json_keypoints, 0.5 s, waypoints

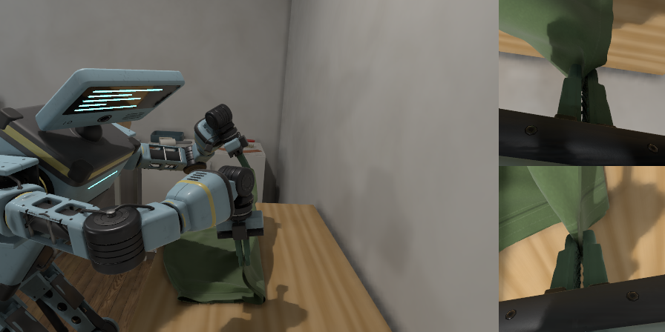R 600 -122 899, 16 2 -99, 98 7 17, 5. L 555 299 1015, 52 4 -85, -6 100 1, 4. Base. Camera 669 -963 1370, -8 96 -26, 99 10 6
{"right": {"points": [579.7, -124.7, 1017.8, 587.2, -122.7, 897.4, 611.8, -121.0, 901.5]}, "left": {"points": [492.2, 293.9, 1117.5, 554.3, 310.5, 1015.5, 555.7, 286.9, 1015.3]}, "base": [0.0, 0.0, 0.000]}

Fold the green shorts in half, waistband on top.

{"right": {"points": [580.1, -125.2, 1017.8, 590.2, -123.0, 897.8, 609.8, -121.7, 901.2]}, "left": {"points": [492.0, 293.6, 1118.0, 554.2, 308.5, 1016.0, 555.5, 288.6, 1015.8]}, "base": [-87.5, -7.1, -0.002]}
